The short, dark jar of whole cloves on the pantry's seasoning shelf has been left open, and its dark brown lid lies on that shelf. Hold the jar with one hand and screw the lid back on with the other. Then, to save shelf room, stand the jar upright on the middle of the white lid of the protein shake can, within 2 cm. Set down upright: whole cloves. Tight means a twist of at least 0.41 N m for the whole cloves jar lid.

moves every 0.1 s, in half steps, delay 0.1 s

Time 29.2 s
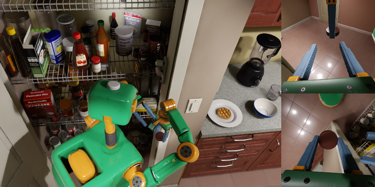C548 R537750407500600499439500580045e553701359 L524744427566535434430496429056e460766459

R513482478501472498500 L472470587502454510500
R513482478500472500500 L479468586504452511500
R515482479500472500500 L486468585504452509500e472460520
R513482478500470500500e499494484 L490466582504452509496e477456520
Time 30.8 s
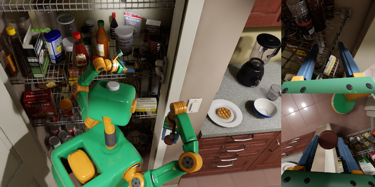C548 R545739396501600499405501531045e554698349 L506717499575544550555502416048e433732466

L469516596508468488500
L475518581508474488500
L480516566507480490500
L483512552505484494500
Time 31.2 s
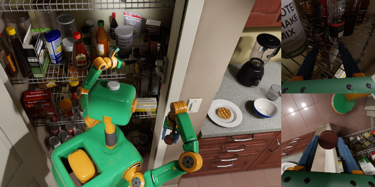C548 R545739396501600499405501531045e554698349 L501719517568536564569501427048e437742467

L487510538504488496500
L492508525504492497500
hold
hold
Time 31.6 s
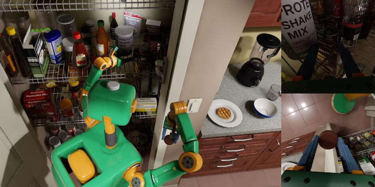C548 R545739396501600499405501531045e554698349 L498721527563531571575500434048e438745467

hold
hold
hold
hold
L500498496
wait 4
L497500496e480488495
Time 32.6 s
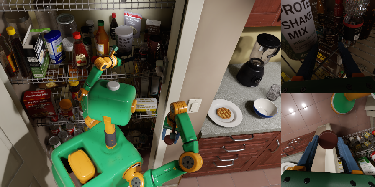C548 R545739396501600499405501531045e554698349 L498721527563531571575500434048e438745467

Le469480491
L497498496e467478490
L497498496501500498500e473480491
L497498496e481486493
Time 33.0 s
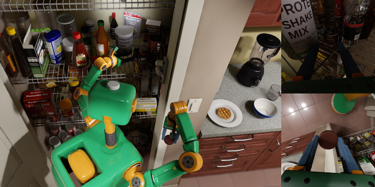C548 R545739396501600499405501531045e554698349 L498721527563531571575500434048e434742465

hold
hold
hold
L509502500
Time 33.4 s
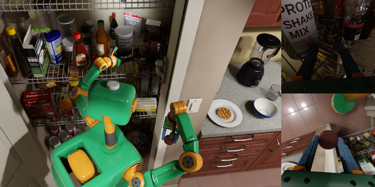C548 R545739396501600499405501531045e554698349 L498721527563531571575500434048e431740465

L515506505
L522508509502498501500
L524508510
L523506507
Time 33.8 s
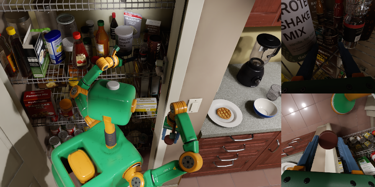C548 R545739396501600499405501531045e554698349 L501723529563531571575500434048e431737465

L517504506
L508502502
hold
hold
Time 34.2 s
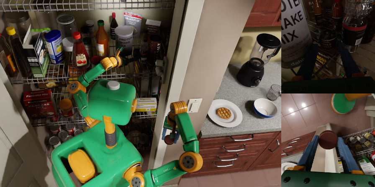C548 R545739396501600499405501531045e554698349 L505724531563531571575500434048e429730464

hold
L506498505
L513496513
L512496517
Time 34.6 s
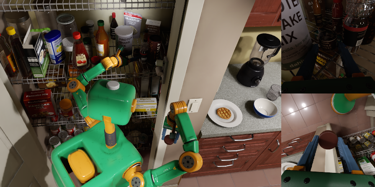C548 R545739396501600499405501531045e554698349 L507724532563531571575500434048e429727464

L515496514
L515496514503500499500
L513496513
L508498506
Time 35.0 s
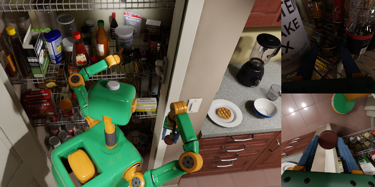C548 R545739396501600499405501531045e554698349 L510724536563531571575500434048e431716463

hold
hold
L498498495500500500460
L498498495500500500460
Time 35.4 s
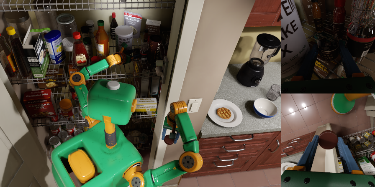C548 R545739396501600499405501531045e554698349 L511724537563531571575500434046e433714463

L498498495500500500490
L500498496500500500490
L498498495500500500490
L493492487
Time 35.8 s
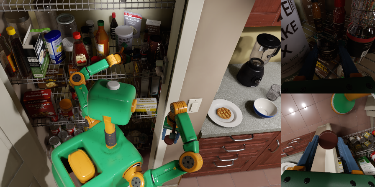C548 R545739396501600499405501531045e554698349 L511724537563531571575500434043e433714463

L486484479
L477480470
L472476466500502500500
L472476461
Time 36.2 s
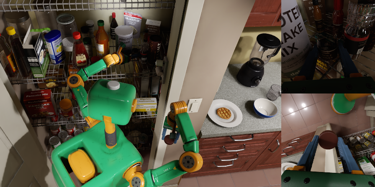C548 R545739396501600499405501531045e554698349 L508721533563531571575500434043e430716462

L478478455500504500500e492552507
L493480443497512501500e519578521
L507480429499522502500
L515482413499532502500
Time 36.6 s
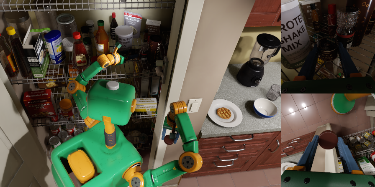C548 R545738396501600499405501531045e554698349 L504716525566530569572500431043e429728464

L518480402500538500500
L520480394500542500500
L521486392500544500500
L523494393498544499500
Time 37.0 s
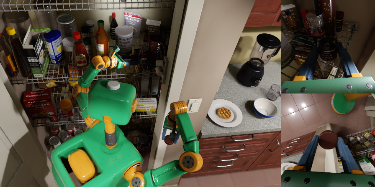C548 R545739396501600499405501531045e554698349 L507712507580531551554501416043e433736466

R499500497 L524502395498544499500
L524516400500544500500
L522528403500544500500
L518538406499544502500
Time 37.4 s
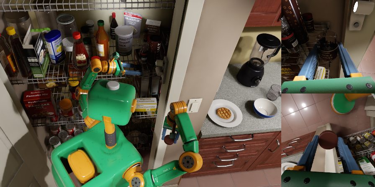C548 R545738396501600499405501531045e554698349 L512712486592530526527501404043e436740467

L518544406499544502500
L517548408499544502500
L517550408500544500500
L519552409500544500500
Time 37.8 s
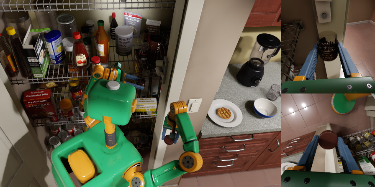C548 R545738396501600499405501531045e554698349 L516723466595531494493501400043e441750466

L520554407499544502500
L521556405499544502500e530546481
R499500497502500501500 L522556403499542502500e531546478
L521554401499542502500
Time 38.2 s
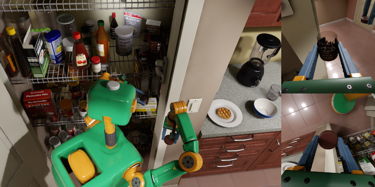C548 R545739396501600499405501531045e554698349 L520732450590531469467501406043e447761462

L521552401500542500500
L522548399500544500500
L524544400499542502500
L524538404499538502500
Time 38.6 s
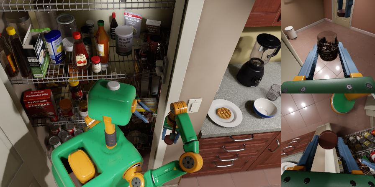C548 R545738396500600500405500531045e554698349 L525744427574531441438500422043e453768457

L523532411500534500500
L521524419502528501500
L521518428502524501500
R497500496 L515512443500518500500
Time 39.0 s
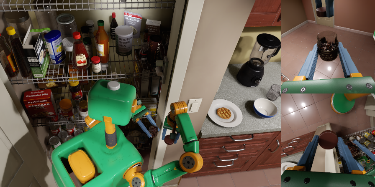C548 R545739396500600500405500531045e554698349 L530750410559532426422500438043e463771454

L510508458500512500500
L505506478
L500502491
hold
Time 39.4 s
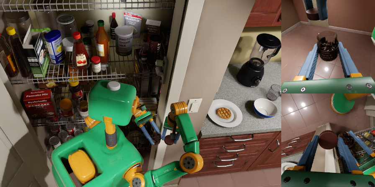C548 R545739395500600500405500531045e554698349 L533752402553532421417500444043e469772452

hold
hold
hold
L500500500
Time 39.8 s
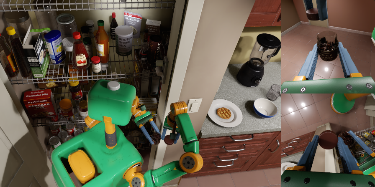C548 R545739396500600500405500531045e554698349 L533752403553531421417500444043e469772452

L499500502
hold
hold
hold
R488502505
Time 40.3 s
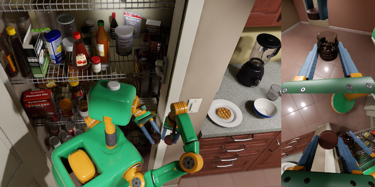C548 R545739396500600500405500531045e554698349 L533752403553531421417500444043e468772452

R475502514
R461504528
R453504535500500500500
R454504533
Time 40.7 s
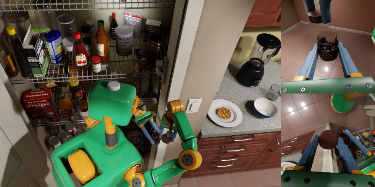C548 R541739399501600500405501531045e553697352 L533752403553532421417500444043e469772452

R461506525
R470506519
R478506512e488494514
R488504505
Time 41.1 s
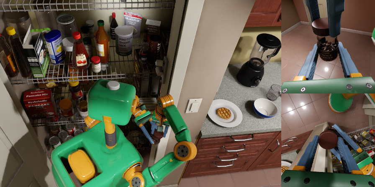C548 R534740405501600500405501531045e549696359 L533752403553531421417500444043e469772452

R496502500500500500500
hold
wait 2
R500502496
R500506496
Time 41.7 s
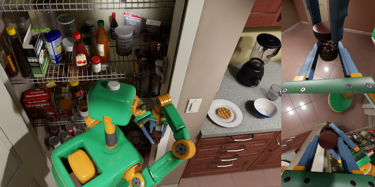C548 R532741406501600500405501531045e548695360 L533752403553531421417500444043e469772452

R499508497
R499510497
R499510497
R499510497
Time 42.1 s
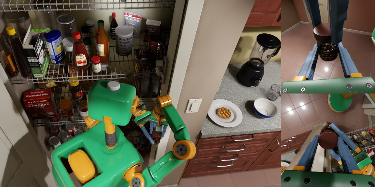C548 R532742406501600500405501531045e549695360 L533752403553531421417500444043e469772452

R497510496
R497510496
R499510497
R499510497
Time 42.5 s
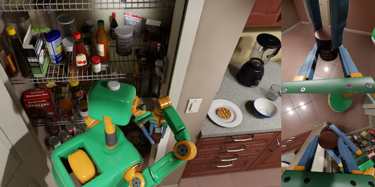C548 R532745406501600500405501531045e550696359 L533752403553531421417501444043e469772452

R499498497 L499498497500500500500
hold
hold
hold
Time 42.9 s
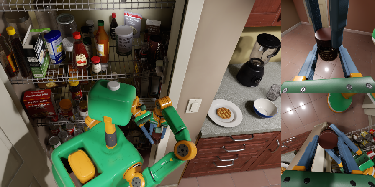C548 R532745406501600500405501531045e550696359 L533752403553531421417501444043e469772452

hold
hold
hold
R499502497501532498500
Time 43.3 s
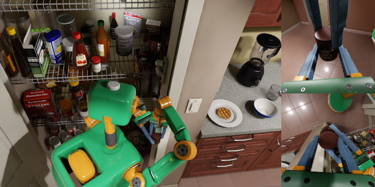C548 R532745406501600500405501531045e550696359 L533752403553531421417501444043e469772452

R499502497500566500500
R499502497498594499500
R496502498498608499500e482478491
R496502498498618499500
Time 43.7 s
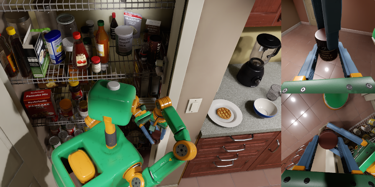C548 R532745406501600500425501566045e549695358 L533752403553531421417500444043e468772452

R496502498498620499500
R496502498498620499500e475478492
R496502498500620500500 L499500497
R496502498500620500500
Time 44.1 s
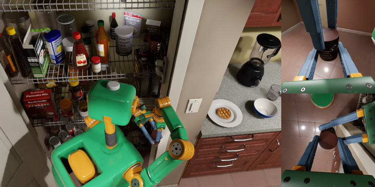C548 R532745406501600500490501600045e544690357 L533752403553531421417500444043e468772452

R496502498499620502500e470478496
R496502498499620502500
R496502498499620502500
R496502498499620502500e490496502
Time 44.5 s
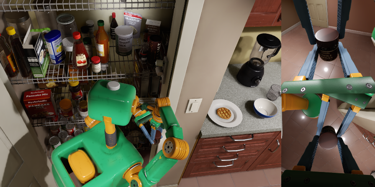C548 R532745406502600500570499572045e538685355 L533752403553531421417499444043e468772452

R496502498499620502500e503502504
R498502499499620502500e505502503
R498502499499622502500e501500503
R496502498501622503500e499502502
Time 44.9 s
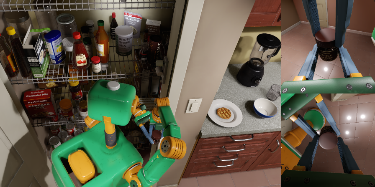C548 R532745406503600500598497482045e536684355 L533752403553532421417499444043e468772452

R496502498501620503500e504504500
R496502498501620503500e506504501
R496502498501618503500e505502503
R498502499501604503500e506504501
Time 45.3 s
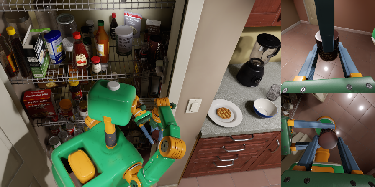C548 R532745406503600500549498413045e535684355 L533752403553532422417499444043e469771452

R498502499501588503500
R498502499501572503500e506502501
R496502498501558503500
R496502498501544503500
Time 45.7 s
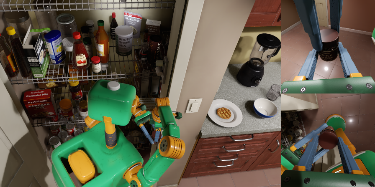C548 R532745406502600499485499401045e535683355 L533752403553532422417500444043e469771452

R496502498502534501500e504504500
R498500499502526501500
R500500500501526503500
R500502500501526503500
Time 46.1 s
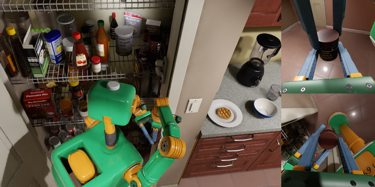C548 R532745406502600499463500407045e536684355 L532752403550532419415500448043e470771452

R500502500502522501500
hold
hold
R501502498
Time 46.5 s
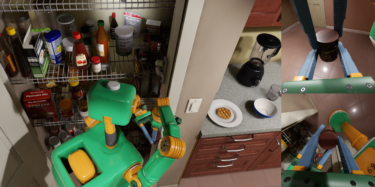C548 R532745406501600499455500411045e535683355 L532752403550532419415500447044e470771452

hold
hold
R499500497500500500500
hold
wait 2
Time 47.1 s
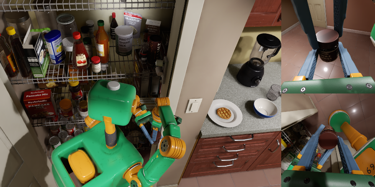C548 R532745406501600499457500410045e535684355 L533752403551532420416500446044e469771452

R499500497500504500520
hold
hold
hold
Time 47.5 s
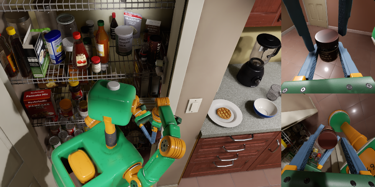C548 R532745406501600499456500410065e535684355 L533752403553531421417500444044e469772452

R499496497502504501500
R499482497502508501500e505502498
R504470488500508500500e511504492
R513470466
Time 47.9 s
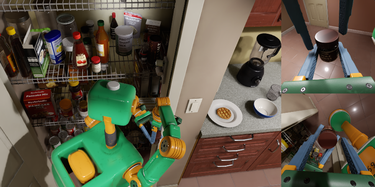C548 R532744406501600500453500412065e536684355 L533752403553531421417500444044e468772452

R521480446 L497498501500498500500
R525490428e530512437 L495492515500492500500
R526496426501500498500e532518436 L491484536500484500500
R522500444e521514450 L485476560500476500500
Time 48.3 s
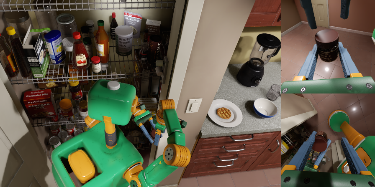C548 R535739399501600500451500413065e539685346 L532751404554531422418500443044e467772453

R512502463 L480468580500466500500
L475462595500460500500
R497500496 L469458601498456499500
L467456600499454497500
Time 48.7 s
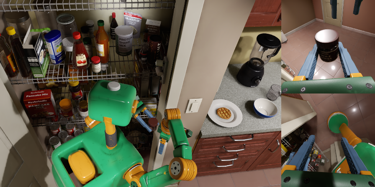C548 R539739388501600501451501413065e542687337 L529745420571532437434500425044e458768457

L467456596501454498500e460478513
R500500496 L467454591500454500500e469476513
L469452588500452500500
L468452585500452500500
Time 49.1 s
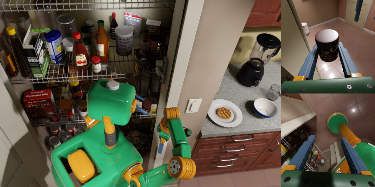C548 R539739389501600500451500413065e542687338 L522736441587531463461501408044e449763461

L465452583500454500500
L463452582498454499500
L464450580498452499500
L465448579501452498500
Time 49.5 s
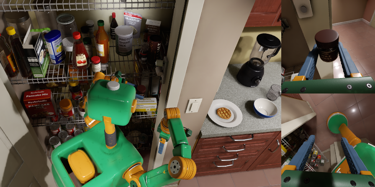C548 R539739389501600500451500413065e542687338 L515726459595531493492500400044e442755464

L465446579501452498500
L465444579500452500500
L466442577500452500500
L466440577501450498500
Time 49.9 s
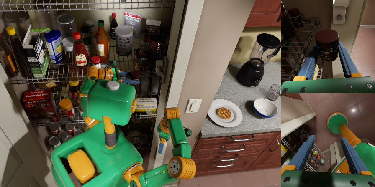C548 R539739389501600500451500413065e542687338 L508715475592531524525500403044e436744466

L466440577501450498500
L464442576501450498500
L464444576503452499500
L465448574503452499500
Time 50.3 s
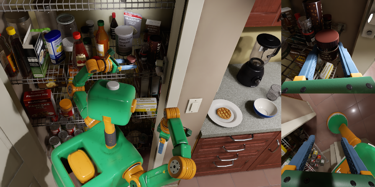C548 R539739389501600500451500413065e542687338 L502703491579532553556499417044e427727463

L465454574503452499500
L465460574504452497500
L464464571501452498500
L464464567501450498500
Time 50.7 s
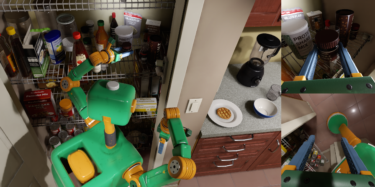C548 R539739389501600500451500413065e542687338 L496694507558531575579500439044e425711457

L463460560503450499500
L464456554503452499500
L469458552503458499500
L477466554503466499500
